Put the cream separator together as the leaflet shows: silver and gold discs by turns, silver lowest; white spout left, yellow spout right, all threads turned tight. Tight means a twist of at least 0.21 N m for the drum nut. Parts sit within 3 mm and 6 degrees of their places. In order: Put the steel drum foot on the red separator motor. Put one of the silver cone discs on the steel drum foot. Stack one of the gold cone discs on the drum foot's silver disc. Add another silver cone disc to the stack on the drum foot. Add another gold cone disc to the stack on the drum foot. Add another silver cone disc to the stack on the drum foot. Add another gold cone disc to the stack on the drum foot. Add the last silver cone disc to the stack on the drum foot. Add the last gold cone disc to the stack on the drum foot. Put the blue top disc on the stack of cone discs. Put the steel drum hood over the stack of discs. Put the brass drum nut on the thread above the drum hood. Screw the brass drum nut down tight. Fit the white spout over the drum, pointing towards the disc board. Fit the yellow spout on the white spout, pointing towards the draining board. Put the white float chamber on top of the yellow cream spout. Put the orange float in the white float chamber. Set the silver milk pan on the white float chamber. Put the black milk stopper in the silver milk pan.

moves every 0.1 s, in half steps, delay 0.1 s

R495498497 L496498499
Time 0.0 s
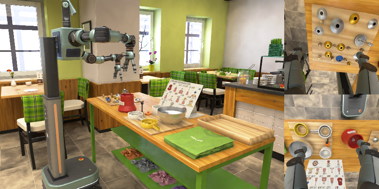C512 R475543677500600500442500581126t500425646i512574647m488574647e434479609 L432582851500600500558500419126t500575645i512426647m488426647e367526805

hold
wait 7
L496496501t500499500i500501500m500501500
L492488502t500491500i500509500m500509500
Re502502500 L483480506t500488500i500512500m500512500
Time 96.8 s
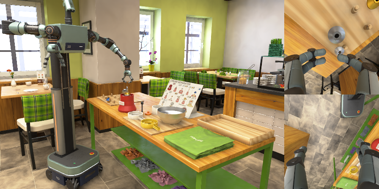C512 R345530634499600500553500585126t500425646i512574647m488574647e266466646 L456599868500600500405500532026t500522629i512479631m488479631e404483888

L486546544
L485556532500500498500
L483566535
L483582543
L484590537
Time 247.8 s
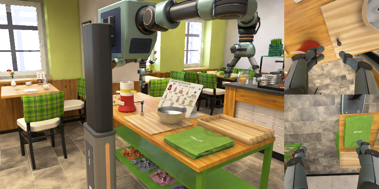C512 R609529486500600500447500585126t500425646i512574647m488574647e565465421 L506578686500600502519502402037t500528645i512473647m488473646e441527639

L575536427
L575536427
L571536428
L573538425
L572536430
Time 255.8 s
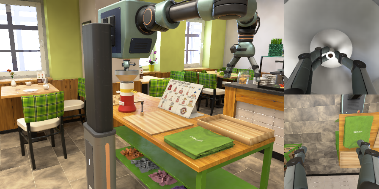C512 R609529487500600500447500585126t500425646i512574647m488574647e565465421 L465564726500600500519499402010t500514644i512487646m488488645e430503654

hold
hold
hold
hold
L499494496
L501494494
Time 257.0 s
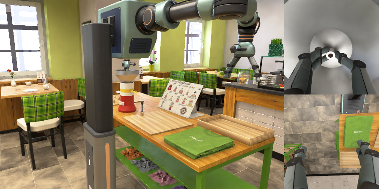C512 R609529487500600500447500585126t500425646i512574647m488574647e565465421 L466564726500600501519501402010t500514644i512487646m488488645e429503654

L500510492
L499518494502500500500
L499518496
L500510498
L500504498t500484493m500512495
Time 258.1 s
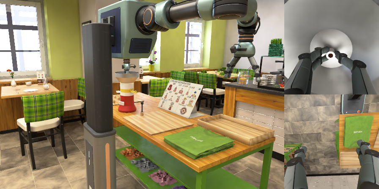C512 R609529486500600500447500585126t500425646i512574647m488574647e565465421 L466569725500600503520503402011t500515645i512486646m488487645e428504653

L499480496t500503500i500497500m500497500
L499468496t500504500i500496500m500496500
L507446486t500509500i500490500m500490501
L516426474
L529412456t500506500
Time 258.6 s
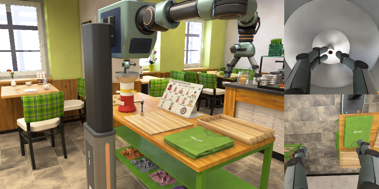C512 R609529487500600500447500585126t500425646i512574647m488574647e565465421 L467560723500600503519503402027t500523645i512478647m488479646e424498654

L540414443
L548422431
L553438426498500499500
L559464418m500499500
L560496416
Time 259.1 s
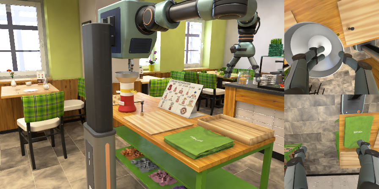C512 R609529486500600500447500585126t500425646i512574647m488574647e565465421 L481541705500600503519503402035t500527645i512474647m488475646e417485656

L553538426496500499500
L544572441
L533594455
L526598463
L526602463
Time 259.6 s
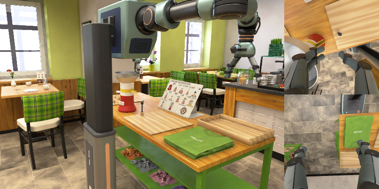C512 R609529486500600500447500585126t500425646i512574647m488574647e565465421 L492556692500600501519501402035t500527645i512474647m488474646e424507650

L526602461500500500500
L526604461
L525602465500500500500
L517604476
L509604484500500500500
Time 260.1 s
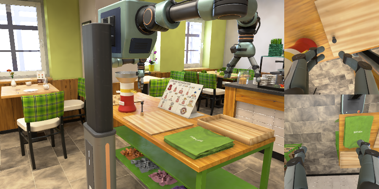C512 R609529486500600500447500585126t500425646i512574647m488574647e565465421 L499584683500600500519500402035t500527645i512474647m488474646e434528636

L502600491
L500588498
L498566500
L498540500
L498516500
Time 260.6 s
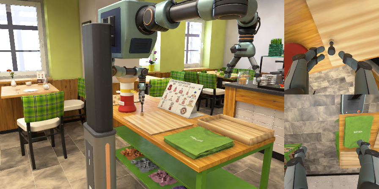C512 R609529486500600500447500585126t500425646i512574647m488574647e565465421 L500606681500600500519500402035t500527645i512474647m488474646e441535629

hold
hold
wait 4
L498500500
hold
hold
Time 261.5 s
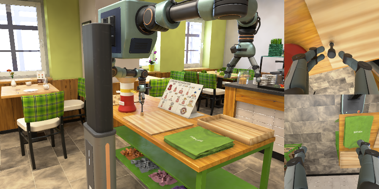C512 R609529486500600500447500585126t500425646i512574647m488574647e565465421 L500608682500600500519500402035t500527645i512474647m488474646e441535629

hold
L498502499t500493500i500508500m500508500
L498504499t500489500i500512500m500511500
Lt500489500i500512500m500511500
Lt500497499i500503499m500503499
Lt500488496i500509497m500509497
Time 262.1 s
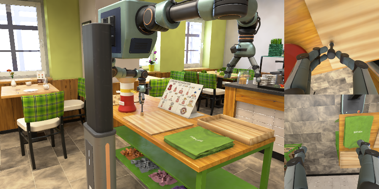C512 R609529486500600500447500585126t500425646i512574647m488574647e565465421 L500609682500600500519500402015t500517645i512484647m488484646e441536629

L498496500t500479490i500517493m500516493
L498494500t500474486i500521490m500521491
L498490500
L498482499i500521491
L498470499t500476487m500520491
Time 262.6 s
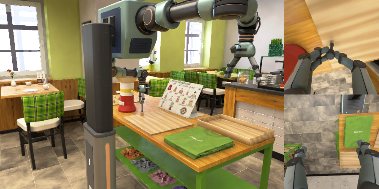C512 R609529486500600500447500585126t500425646i512574647m488574647e565465421 L500607682500600500519500402010t500513644i512486646m488486645e441535629

L496444501
L493420506
L488400511
L483394516
L482394521
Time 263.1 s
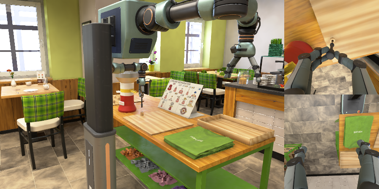C512 R609529486499600500447500585126t500425646i512574647m488574647e565465421 L498589683500600501519501402010t500513644i512486646m488486645e433527637

L483392523
L480390521
L480390521
L480390521
L480390521
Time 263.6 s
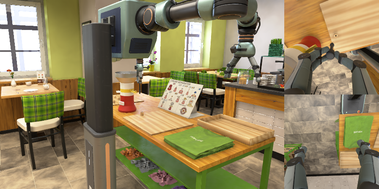C512 R609529486500600500447500585126t500425646i512574647m488574647e565465421 L494561689500600501519501402010t500513644i512486646m488486645e425508650

L480392521
L480388521
L480390521
L477398524
L464418539
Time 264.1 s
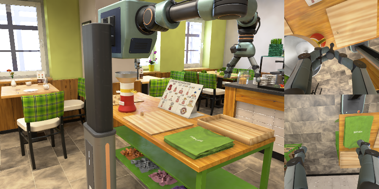C512 R609529486500600500447500585126t500425646i512574647m488574647e565465421 L489530696500600500519500402010t500513644i512486646m488486645e422489656

L450442559
L437478574
L433508581
L434534579
L441552573
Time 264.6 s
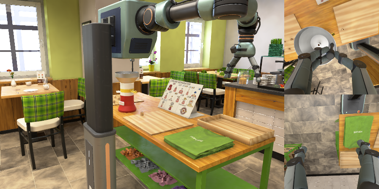C512 R609529486500600500447500585126t500425646i512574647m488574647e565465421 L476525713501600500519500402010t500513644i512486646m488486645e421485657

L451560561
L460564548
L476550528
L490534511
L496516499
